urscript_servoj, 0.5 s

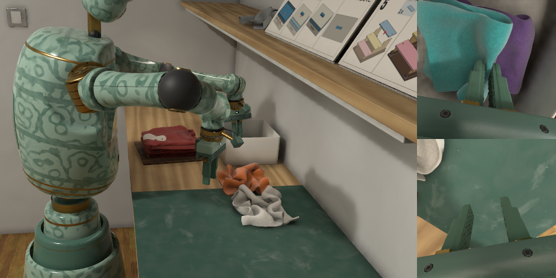R joints 122 54 -127 125 -112 80 -102, 411 -245 132, 0 1 -100, -57 -82 0, 36. L joints 78 31 -71 72 95 -101 -21, 627 224 83, 16 1 -99, -99 1 -16, 7. Torso joints 272. Base. Camera 135 -1417 693, 21 92 -35, 98 -20 5
servoj([2.1323, 0.9392, -2.2099, 2.1760, -1.9555, 1.3890, -1.7722]) # right
rq_move(170) # right
servoj([1.3679, 0.5400, -1.2381, 1.2593, 1.6664, -1.7675, -0.3634]) # left
rq_move(238) # left
set_torso([0.272])
set_base([0.000, 0.000, 0.0000])

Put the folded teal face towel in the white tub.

servoj([1.3406, 0.5122, -1.2531, 1.1881, 1.7507, -1.8181, -0.3703]) # left
rq_move(242) # left
